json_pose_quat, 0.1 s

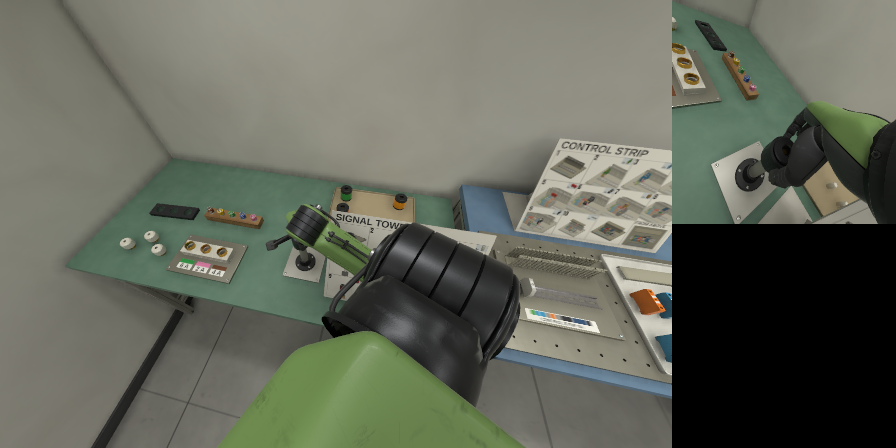R 402 -275 167, 0 0 -100, 85 -53 0, 35, tips 15 13 124, 15 81 125, 6 45 69, -10 41 62. Base. Head -52 54. Camera 95 -58 734, 36 -46 -81, -79 -61 0
{"arm": {"position": [0.402, -0.275, 0.167], "rotation": [0.000, -0.874, -0.485, 0.000], "gripper": 0.035, "thumb": [0.015, 0.013, 0.124], "index": [0.015, 0.081, 0.125], "middle": [0.006, 0.045, 0.069], "ring": [-0.010, 0.041, 0.062]}, "base": [0.000, 0.000, 0.000], "head": [-0.909, 0.942]}

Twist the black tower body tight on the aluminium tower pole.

{"arm": {"rotation": [0.001, -0.874, -0.485, 0.000], "gripper": 0.031, "thumb": [-0.003, 0.017, 0.124], "index": [0.033, 0.077, 0.125], "middle": [0.006, 0.045, 0.068]}, "head": [-0.906, 0.942]}
